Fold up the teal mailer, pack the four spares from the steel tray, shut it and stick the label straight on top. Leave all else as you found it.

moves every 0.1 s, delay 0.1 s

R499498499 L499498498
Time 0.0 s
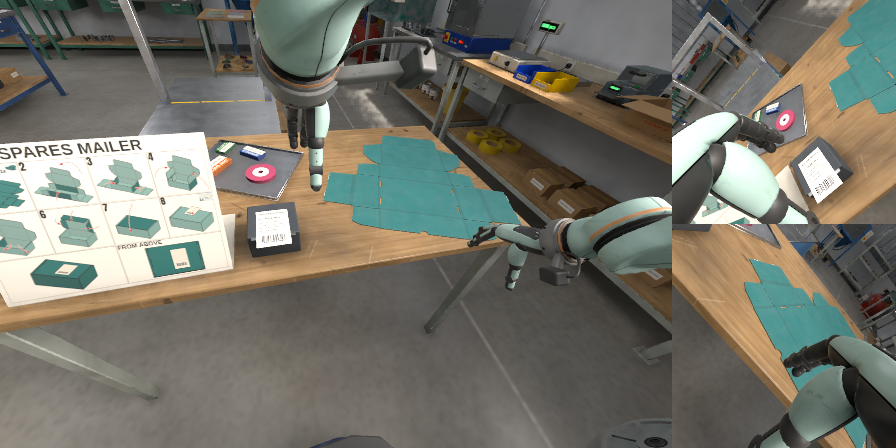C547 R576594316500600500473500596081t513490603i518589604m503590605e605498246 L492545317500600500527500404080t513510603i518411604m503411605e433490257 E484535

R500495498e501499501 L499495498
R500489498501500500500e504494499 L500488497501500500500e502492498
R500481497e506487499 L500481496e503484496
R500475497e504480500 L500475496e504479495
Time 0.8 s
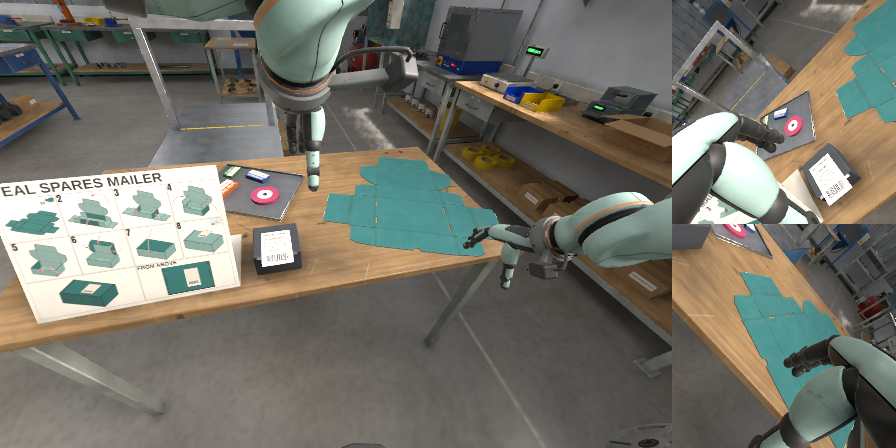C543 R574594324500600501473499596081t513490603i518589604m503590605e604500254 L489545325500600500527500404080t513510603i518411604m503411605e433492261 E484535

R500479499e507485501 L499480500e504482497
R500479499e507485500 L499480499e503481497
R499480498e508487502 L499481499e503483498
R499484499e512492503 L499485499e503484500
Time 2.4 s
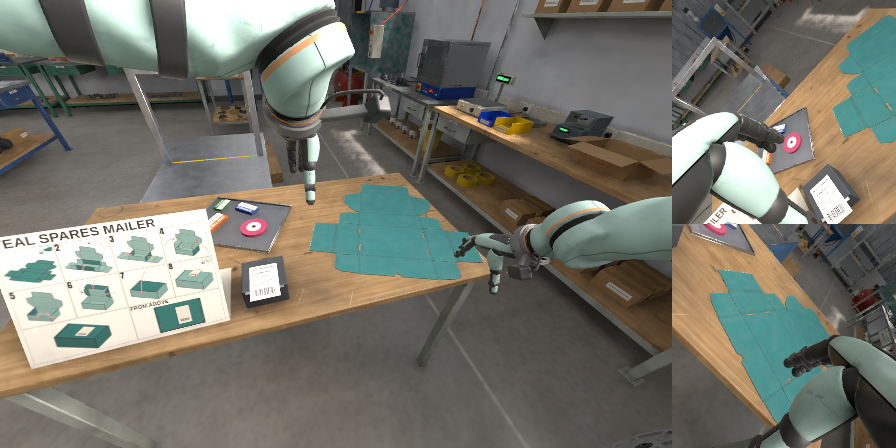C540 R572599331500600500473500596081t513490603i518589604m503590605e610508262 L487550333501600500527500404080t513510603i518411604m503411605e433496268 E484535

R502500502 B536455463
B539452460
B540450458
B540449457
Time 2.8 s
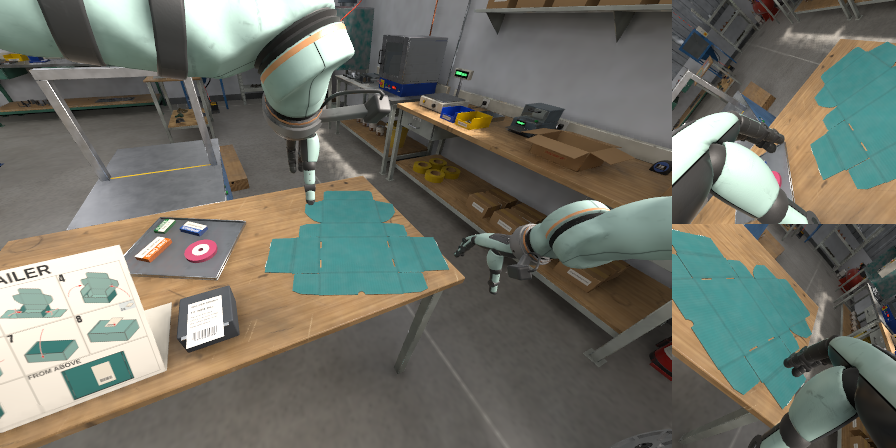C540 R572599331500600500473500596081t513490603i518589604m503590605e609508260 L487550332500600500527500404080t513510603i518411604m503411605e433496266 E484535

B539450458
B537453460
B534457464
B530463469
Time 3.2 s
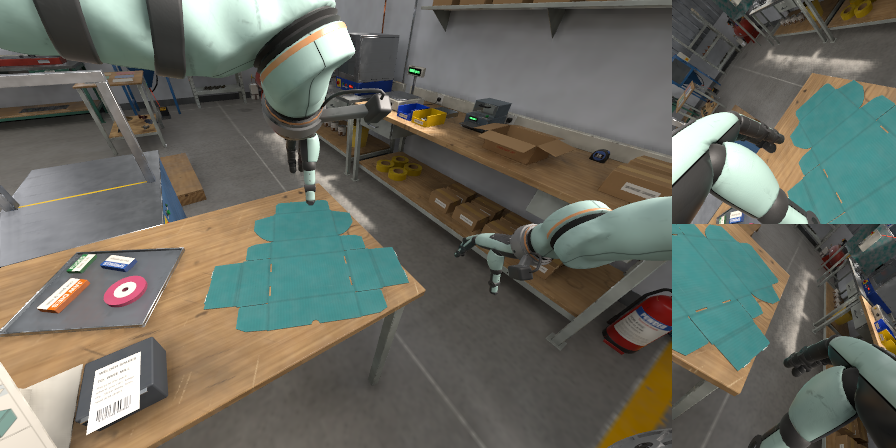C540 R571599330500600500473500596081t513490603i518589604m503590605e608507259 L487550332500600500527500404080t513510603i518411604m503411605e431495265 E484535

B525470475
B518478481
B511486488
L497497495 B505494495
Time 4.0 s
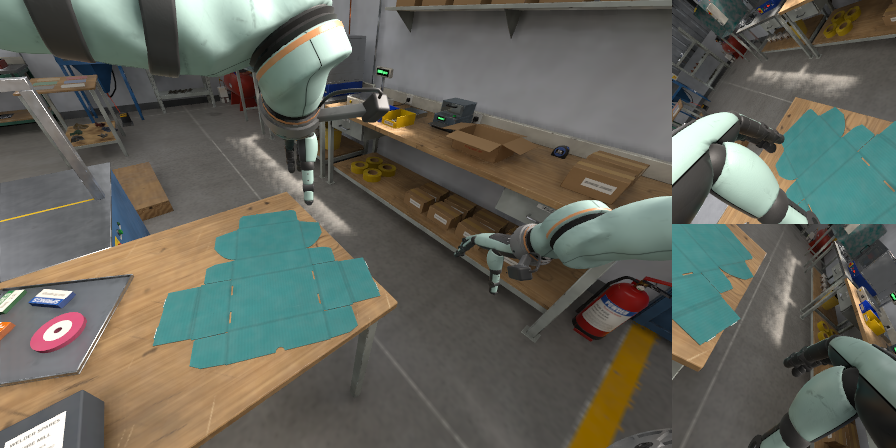C540 R572599331500600500473500596081t513490603i518589604m503590605e609508261 L487549332500600500527500404080t513510603i518411604m503411605e432496267 E484535

hold
hold
hold
hold
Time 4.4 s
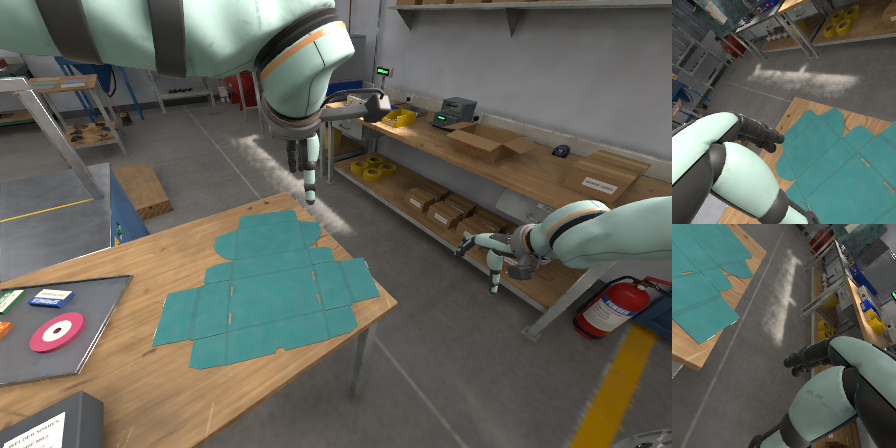C540 R572599331500600500473500596081t513490603i518589604m503590605e608508260 L487550332500600500527500404080t513510603i518411604m503411605e432496266 E484535

hold
E502502
E517518
E540543
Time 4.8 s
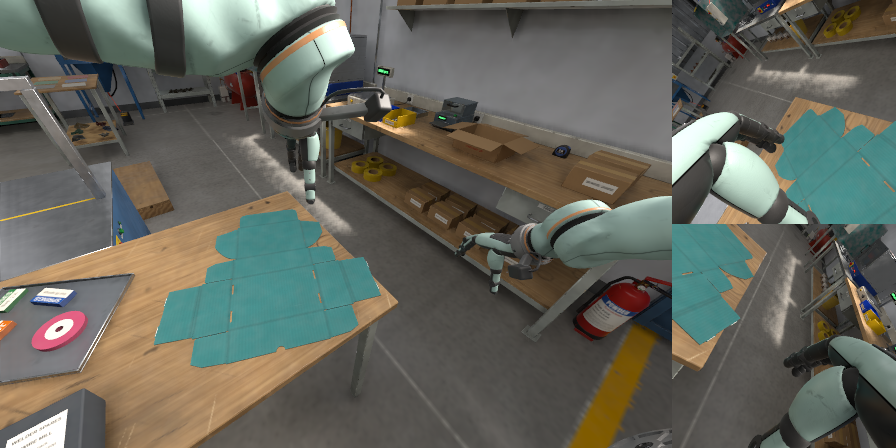C541 R574599330500600500474500597081t513490603i518589604m503590605e609507259 L489549333500600500525500403080t513510603i518411604m503411605e433495268 E485536

E560563
E561564
E543545
hold
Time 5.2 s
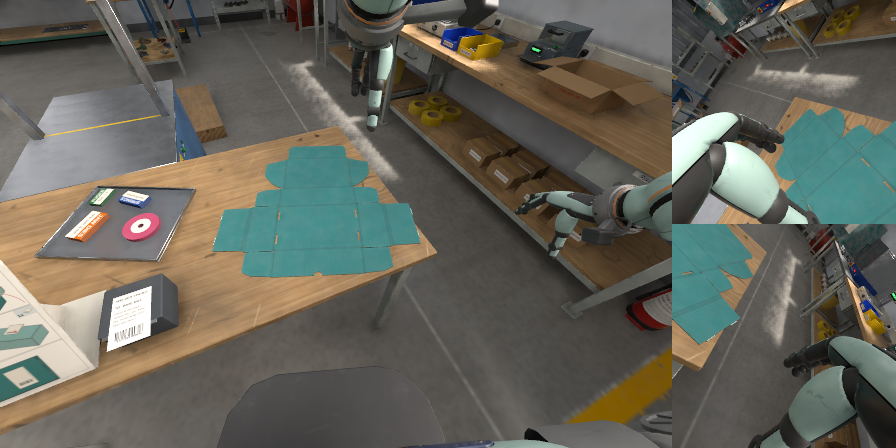C556 R596593312500600500498500600081t513490603i518589604m503590605e614501235 L514544334500600500502500400080t513510603i518411604m503411605e444490284 E498550

hold
hold
hold
hold
hold
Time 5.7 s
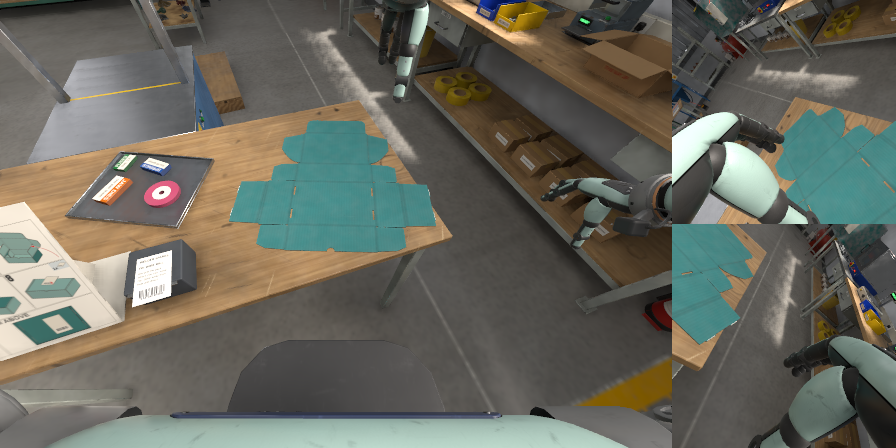C558 R598592309500600500500500600081t513490603i518589604m503590605e614501232 L517543334500600500499500400080t513510603i518411604m503411605e446489286 E500552

hold
L500500498499501499500
L505503495497502497500
L510507492494504494500e500506506
L516511488490506491500e499508508
L522514483487508487500e498512511
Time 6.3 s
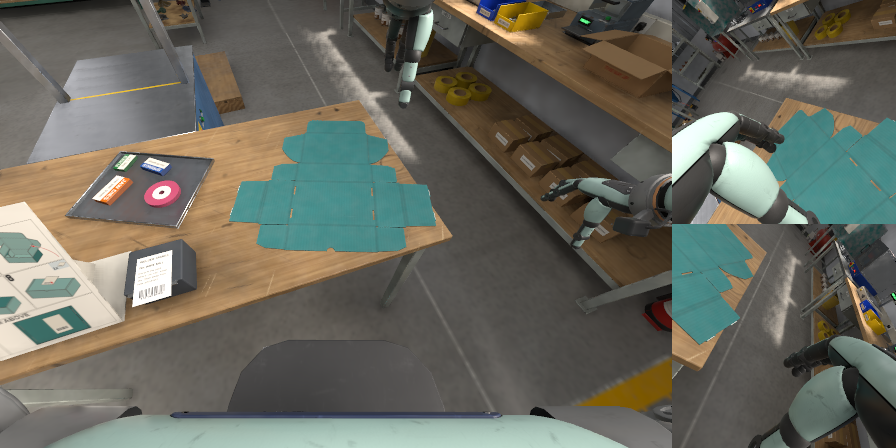C558 R598592309500600500500500600081t513490603i518589604m503590605e614501232 L521546332506600493494493400080t513510603i518411604m503410605e446491289 E500552

L528513479484509482500e497516514
L533510475481509477500e496519516
L536503473478509473500e494523518
L538495472476507468500e493527520
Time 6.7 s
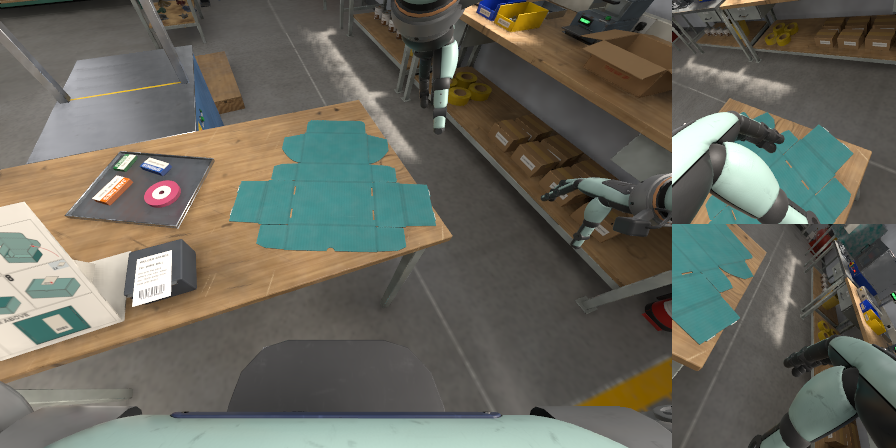C558 R598592309500600500500500600081t513490603i518589604m503590605e614501232 L536551321531589465476472407080t513510603i518411604m503410605e444499295 E500552

L538483475474503463500e492530520
L535471483471498459500e490536521
L529460497469493457500e488540520
L519453515468486455500e489541518
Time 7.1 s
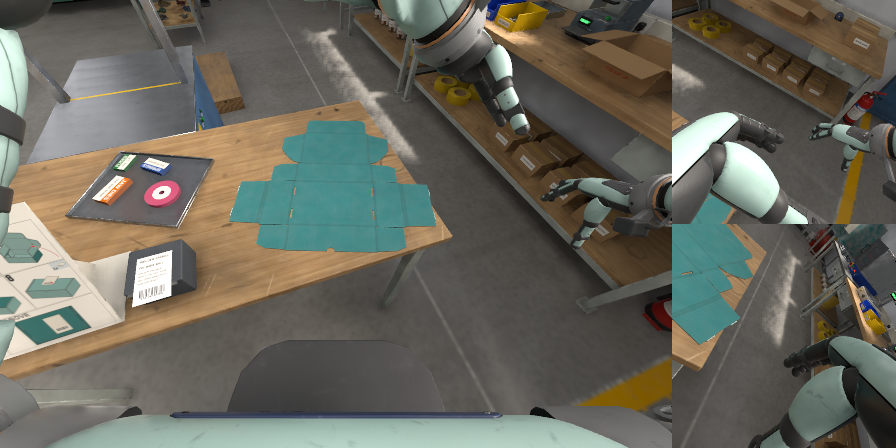C558 R598592309500600500500500600081t513490603i518589604m503590605e614501232 L554541312567540437454457423080t513510603i518411604m503410605e440513303 E500552

L505452536465479455500e487546516
L489459557463472458500
L472476575460466463500e487553512
L456500586457461468500e486554508
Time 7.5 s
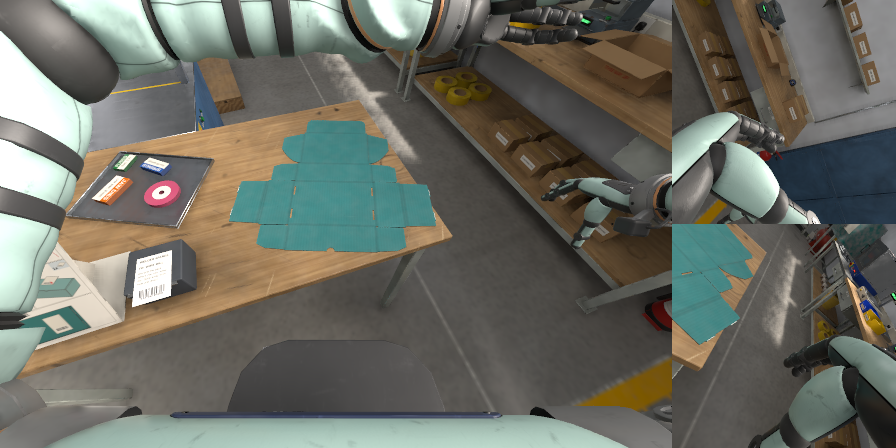C558 R598592309500600500500500600081t513490603i518589604m503590605e614501231 L555520332586461466449449430080t513510603i518411604m503410605e434532309 E500552

L442530590453458476500e486554504
L431558583450458483500e485554500
L425583567447461489500e485553496
L422601547443465491500e483552491
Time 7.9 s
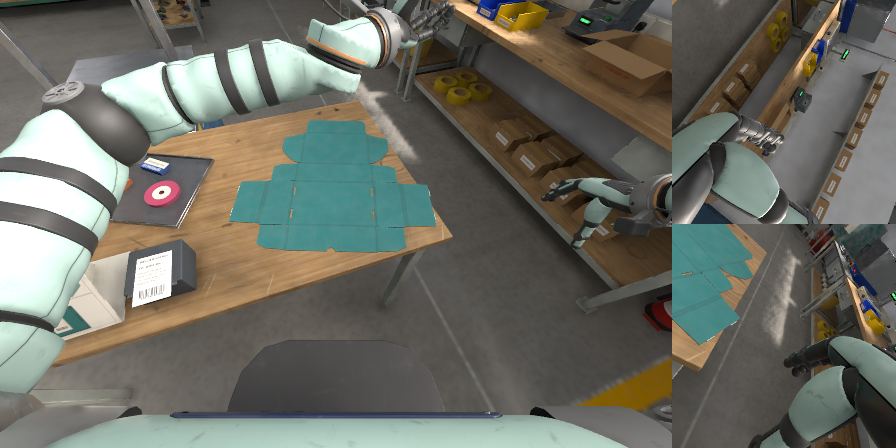C558 R598592309500600500500500600081t513490603i518589604m503590605e614500231 L528537372563444554467418453080t513510603i518411604m503410605e427554309 E500552

L422608524440470490500e481549487
L424608502439473486500e479545483
L428601484440474481500e477541480
L434589472441475477500e475536477
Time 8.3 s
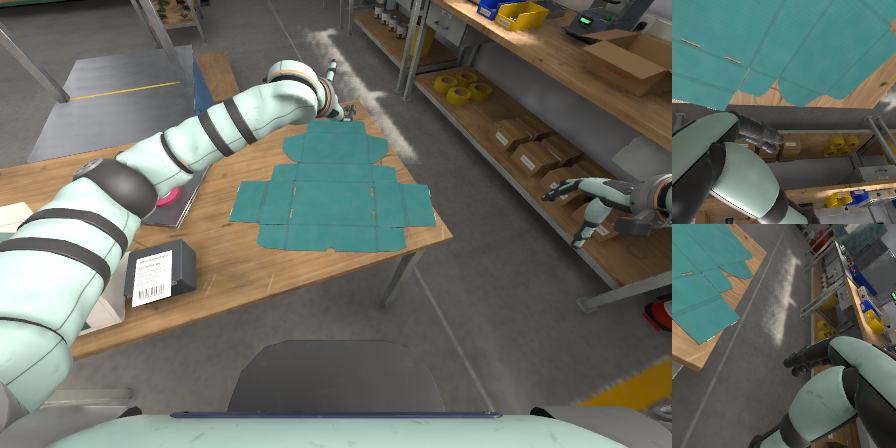C558 R598592309500600500500500600081t513490603i518589604m503590605e614501231 L494586382524511597457412520080t513510603i518411604m503410605e416575301 E500552

L441575463444475475500e475532475
L448559457448475474500e475528473
L455545456452476475500e477525472
L460532458457478476500e479521473
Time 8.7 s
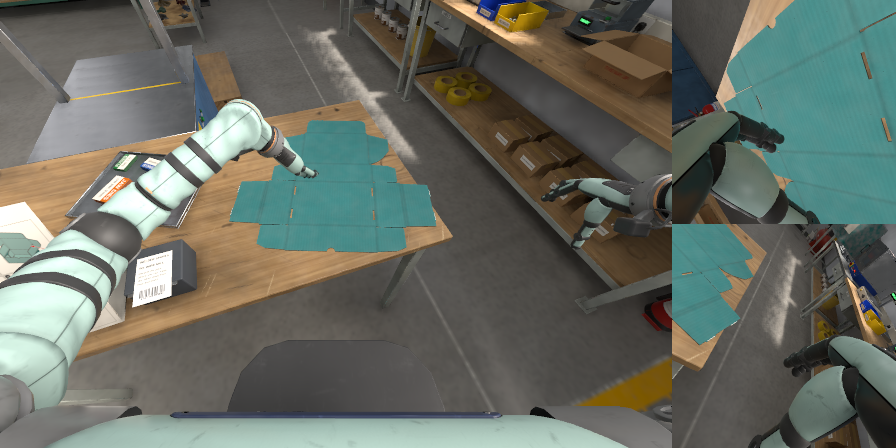C558 R598592309500600500500500600081t513490603i518589604m503590605e614501231 L469619364510576565418469549080t513510603i518411604m503410605e405588289 E500552

L465521461462480478500e481517473
L470512465467483480500e483514475
L473506470471486482500e486511478
L477502475476489484500e488509481
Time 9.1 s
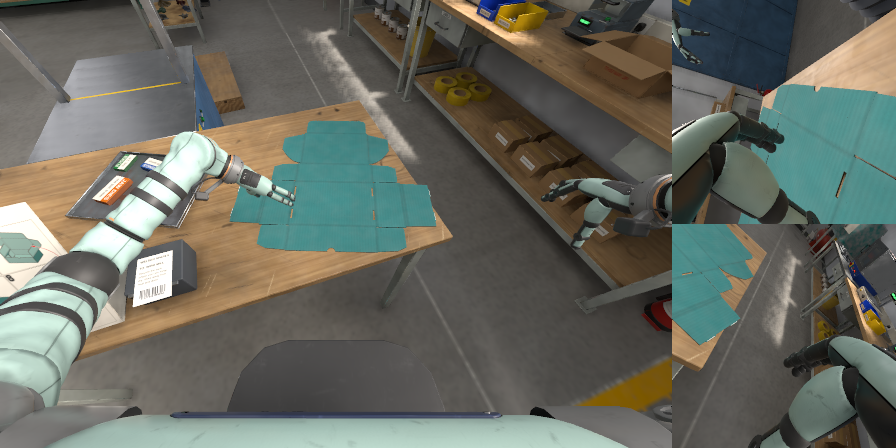C558 R598592309500600500500500600081t513490603i518589604m503590605e614501232 L455628347525594521405520526080t513510603i518411604m503410605e397595278 E500552

L480499480481491487500e490506484
L484499485486493490500e493504487
L489498490490495492500e496503491
L493497493494497495500
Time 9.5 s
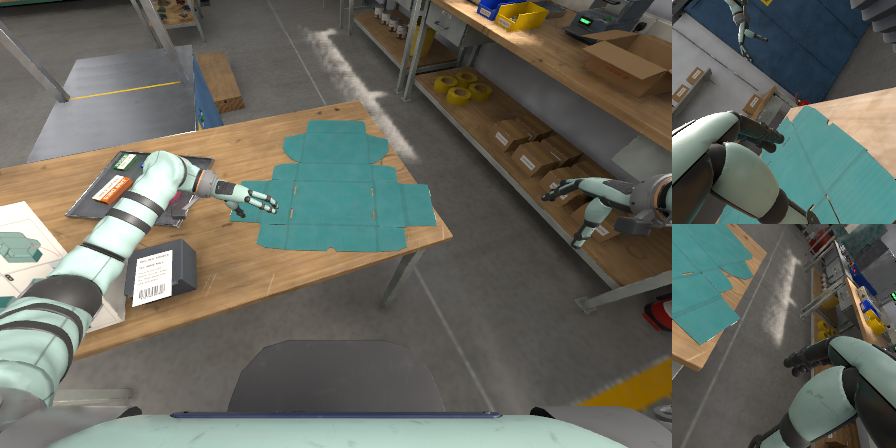C558 R598592309500600500500500600081t513490603i518589604m503590605e614501232 L448628339541591501409541506080t513510603i518411604m503410605e393597272 E500552

hold
hold
hold
hold
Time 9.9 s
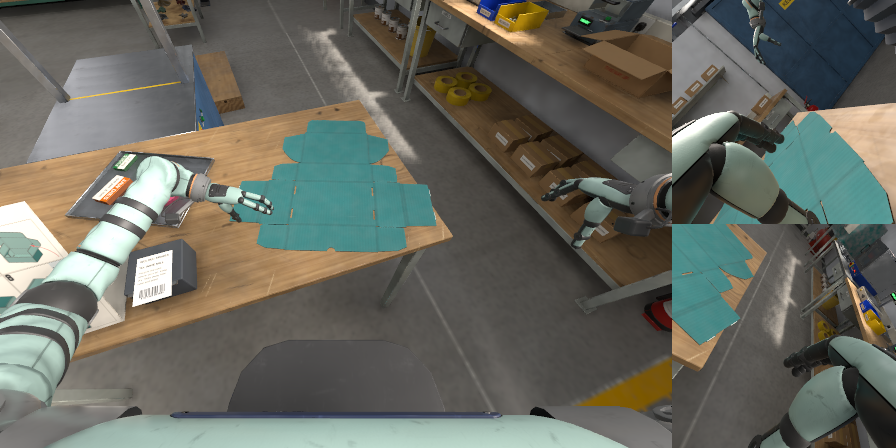C558 R598592309500600500500500600081t513490603i518589604m503590605e614501232 L447628338544590499410544503080t513510603i518411604m503410605e393597271 E500552

hold
L500498498
hold
L500498499
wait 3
Re504504499
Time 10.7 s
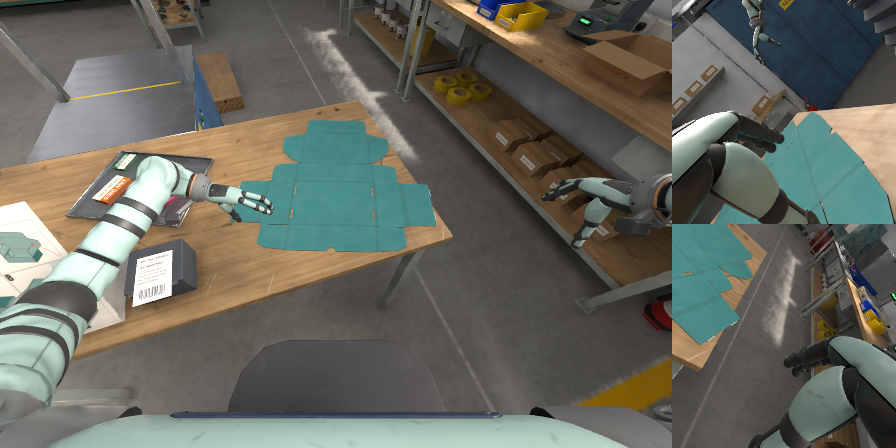C558 R598592309500600500500500600081t513490603i518589604m503590605e614501232 L447628337544590499410544503080t513510603i518411604m503410605e393597271 E500552

Re508508496
Re509511495
R493504502502494502500
R484510506503486503500
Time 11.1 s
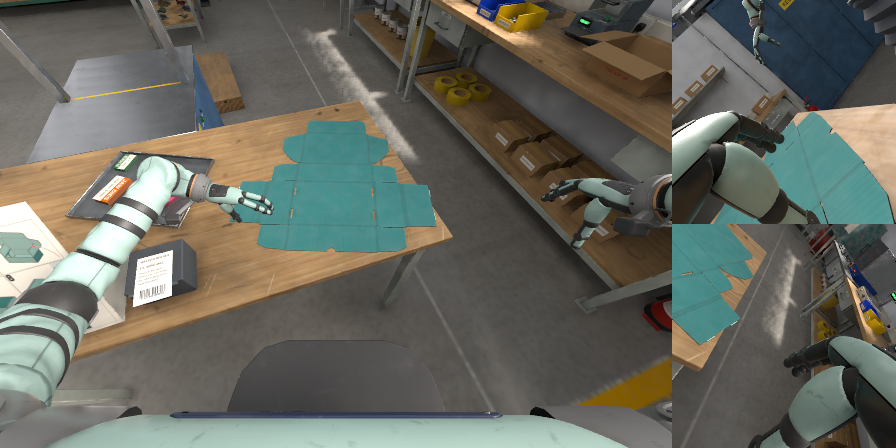C558 R598592309500600500499500600081t513490603i518589604m503590605e618505230 L447628337544590499410544503080t513510603i518411604m503410605e393597271 E500552

R480513508504483504500
R479514509505483504500
R478513509505482504500
R479513508504482504500
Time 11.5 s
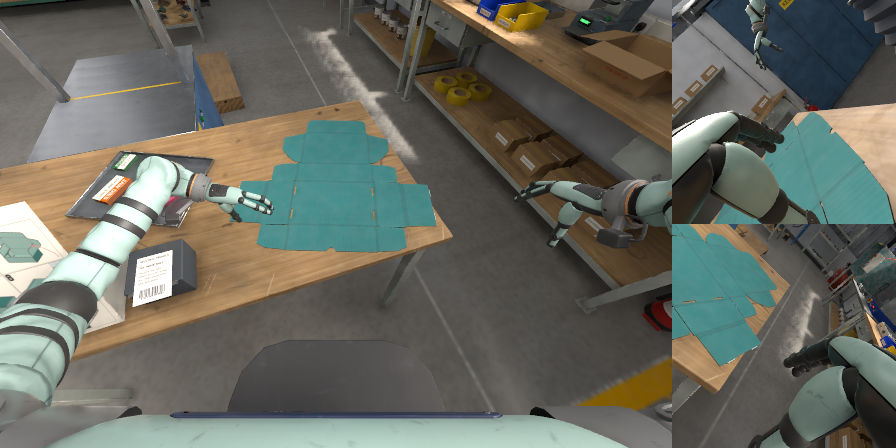C558 R589599314493600506474493596081t513490603i518589604m503590605e625516235 L447628337544590499410544503080t513510603i518411604m503410605e393597271 E500552

R479513508504482504500
R480513508505482505500
R480513509505482505500
R479513509504482504500
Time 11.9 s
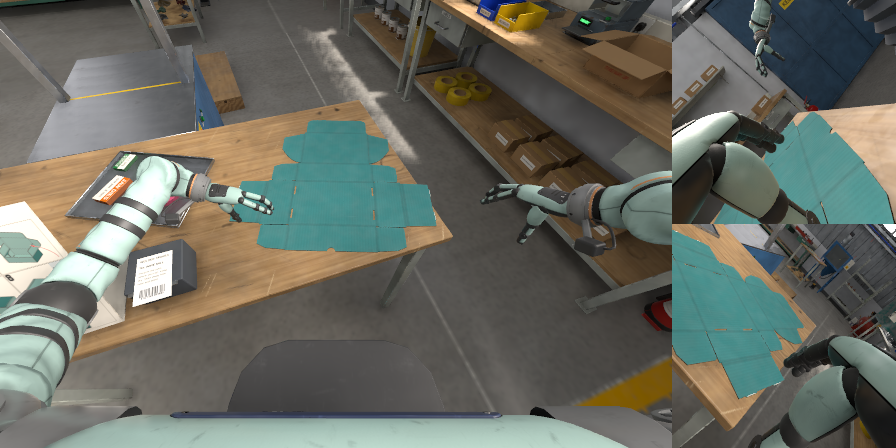C558 R579605318484598509449484585081t513490603i518589604m503590605e631537238 L447628337544590499410544503080t513510603i518411604m503410605e392597271 E500552

R479513509505482504500
R479513509505483504500
R479513508504483504500
R479513508505482504500
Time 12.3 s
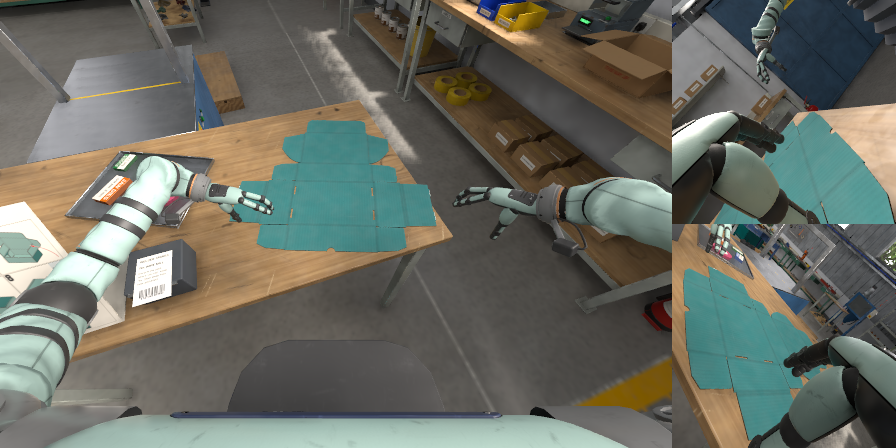C558 R570612323475596509430476567081t513490603i518589604m503590605e631559243 L447628337544590499410544503080t513510603i518411604m503410605e392597271 E500552

R479513509505482504500
R478513510504483504500
R479513510504483504500
R479513509505482504500
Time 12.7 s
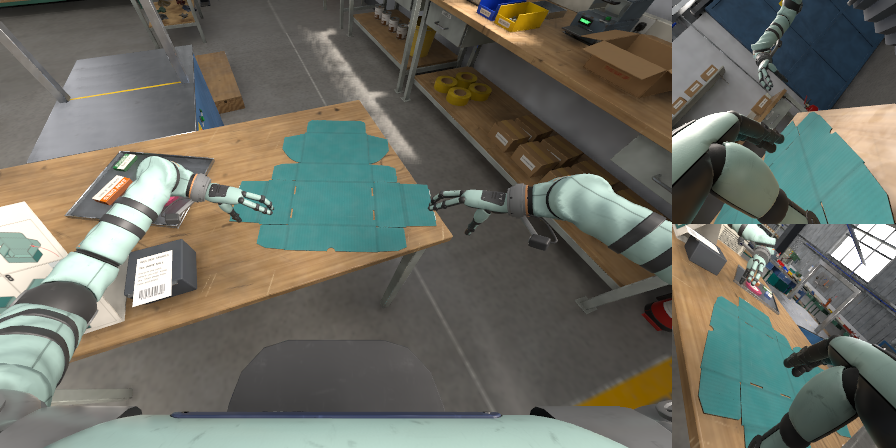C558 R560618327467594508416467544081t513490603i518589604m503590605e625577252 L447628337544590499410544503080t513510603i518411604m503410605e392597271 E500552

R479513509505482504500
R479513509504483504500
R479513509504483503500
R479512509505483503500
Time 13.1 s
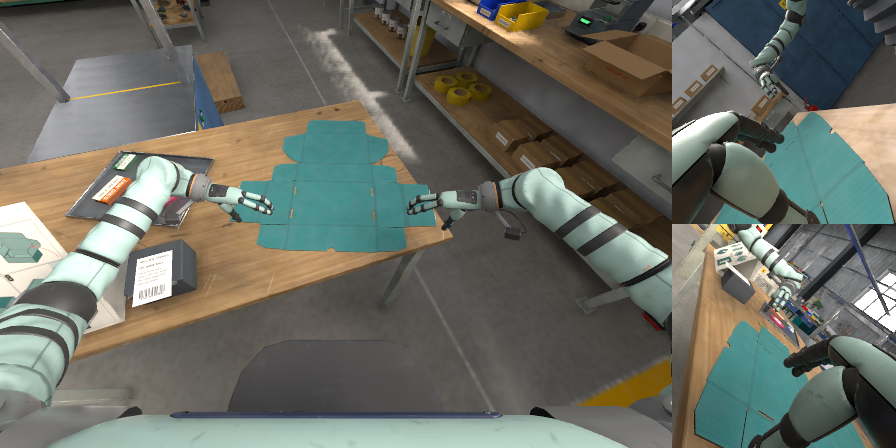C558 R551625332459591503410459516081t513490603i518589604m503590605e615588263 L447628337544590499410544503080t513510603i518411604m503410605e392597270 E500552

R486507506503489502500
R495502501
hold
hold
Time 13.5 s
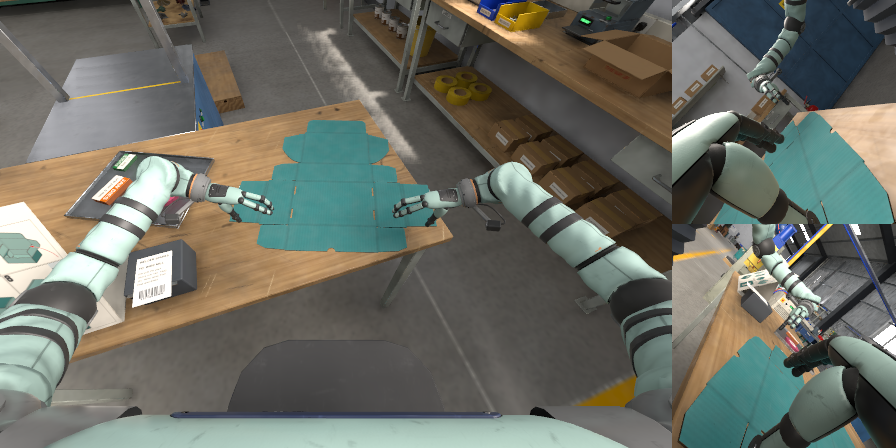C558 R546628334456590501410456503081t513490603i518589604m503590605e610590267 L447628337544590499410544503080t513510603i518411604m503410605e393597270 E500552

hold
hold
R500498500
hold
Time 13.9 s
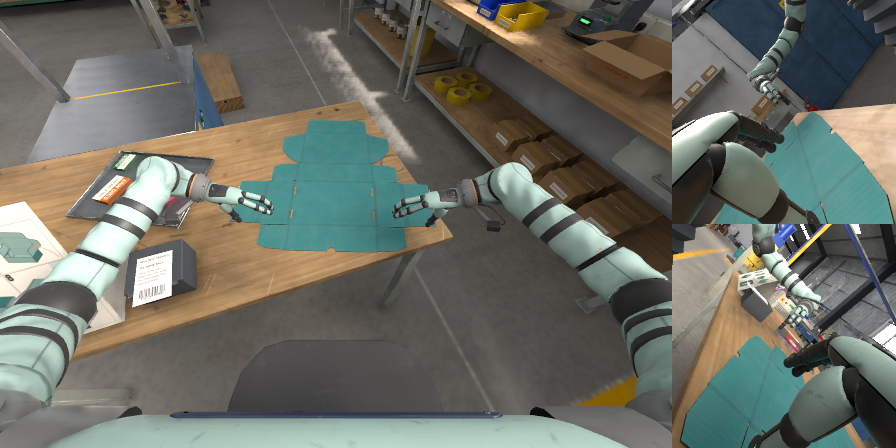C558 R546628334456590501410456503081t513490603i518589604m503590605e610590268 L447628337544590499410544503080t513510603i518411604m503410605e393597270 E500552

hold
R500502498t500501501i500499501m500498500 L500502499t500499500i500501500m500502500
R499506498t500507501i500493501m500493500 L500507499t500493501i500507501m500507500
R498508499t500511501i500488501m500488500 L500509499t500488501i500512501m500512500
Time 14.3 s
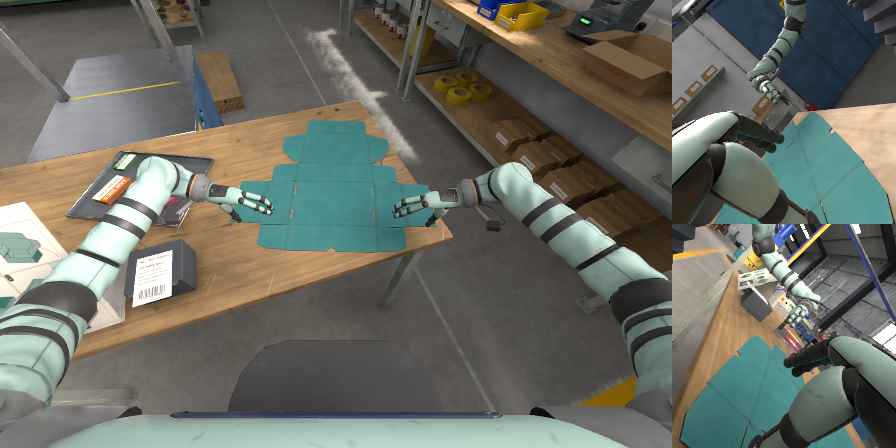C558 R546629334456590501410456503081t513491604i518587605m503588605e610591268 L447629337544590499410544503080t513509604i518412605m503412605e393598270 E500552

R498509499t500514501i500490500m500488500 L499509499t500485501i500514501m500512500
R498509499t500512500i500494499m500488500 L499508499t500488500i500512500m500512500
R498508499t500510500i500493499m500489500 L500508498t500498500i500499500m500501500
R499508498t500505500i500497500m500495500 L500509498t500489500i500506500m500505500
